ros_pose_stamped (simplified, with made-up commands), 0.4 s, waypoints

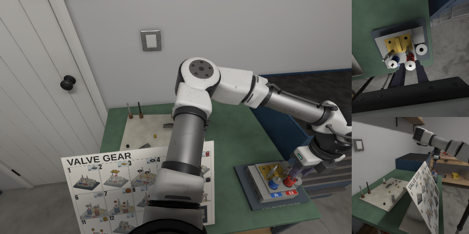R 457 -438 151, 1 0 -100, 0 -100 0, 26. Base. Camera 251 -11 658, 71 -10 -70, -13 -99 0
pose: {position: {x: 0.4572, y: -0.4380, z: 0.1507}, orientation: {x: 1.000, y: 0.001, z: 0.003, w: 0.001}}
gripper: {position: 0.0262}
base: {forward: 0.0000, left: 0.0000, turn_left: 0.000}

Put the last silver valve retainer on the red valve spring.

pose: {position: {x: 0.4563, y: -0.4379, z: 0.1443}, orientation: {x: 1.000, y: 0.001, z: 0.002, w: 0.001}}
gripper: {position: 0.0233}
base: {forward: -0.0001, left: -0.0001, turn_left: 0.000}
